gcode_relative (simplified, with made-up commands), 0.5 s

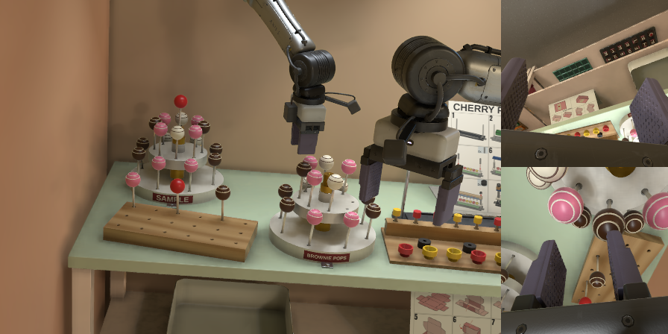R 73 -358 216, -7 -6 -100, 63 77 -9, 40. L 561 100 366, 0 0 -100, 0 -100 0, 94. Base. Camera 1417 456 724, -77 -54 -34, -60 80 8

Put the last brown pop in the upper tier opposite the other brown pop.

T1 G91 G1 X83.7 Y-78.5 Z-20.4 A-0.3 B6.4 C10.9 S39.9
